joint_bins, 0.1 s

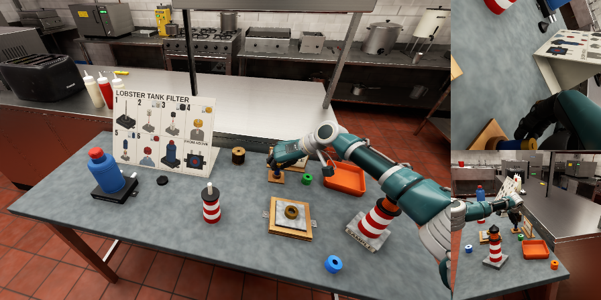R joints 70 45 -71 69 107 -58 -84, 666 -181 883, 37 1 -93, 0 100 1, 11, tips 15 35 124, 24 61 125, 6 61 125, -10 40 63, -21 39 57. Torso joints 666. Base. Camera 140 -2 1398, 77 3 -64, 3 -100 0

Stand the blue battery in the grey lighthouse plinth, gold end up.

132 131 129 135 126 125 136 0 128 128 128 128 128 128 128 128 128 128 128 128 128 128 128 128 128 128 128
